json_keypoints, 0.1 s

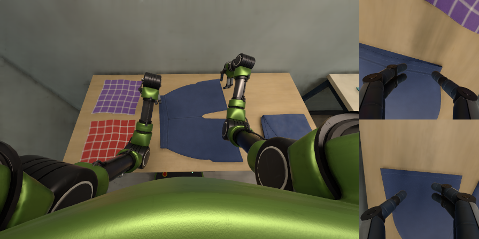R 661 -349 927, -1 1 -100, -98 -20 1, 50, tips 0 -34 145, 12 33 147, -12 33 147. L 578 103 927, 0 0 -100, 98 20 0, 49, tips 0 34 145, 12 -32 147, -12 -32 147. Base. Camera 95 -6 1611, 42 -3 -91, -8 -100 0
{"right": {"points": [662.6, -349.7, 1046.8, 695.5, -341.8, 926.5, 627.1, -355.8, 927.2], "thumb": [0.0, -34.1, 145.5], "index": [11.5, 32.9, 146.6], "middle": [-11.5, 32.9, 146.6]}, "left": {"points": [578.4, 102.9, 1046.6, 611.8, 110.4, 926.4, 543.9, 96.2, 926.7], "thumb": [0.0, 34.0, 145.5], "index": [11.5, -32.4, 146.8], "middle": [-11.5, -32.4, 146.8]}, "base": [0.0, 0.0, 0.000]}

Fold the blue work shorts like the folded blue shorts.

{"right": {"points": [711.4, -347.1, 1023.6, 745.6, -341.1, 903.4, 676.2, -353.4, 903.7], "thumb": [0.0, -34.3, 145.5], "index": [11.5, 33.4, 146.7], "middle": [-11.5, 33.4, 146.7]}, "left": {"points": [604.6, 86.2, 1022.7, 639.3, 92.6, 902.9, 570.6, 80.7, 902.6], "thumb": [0.0, 34.3, 145.5], "index": [11.5, -32.7, 146.9], "middle": [-11.5, -32.7, 146.9]}, "base": [-0.1, 0.2, 0.000]}
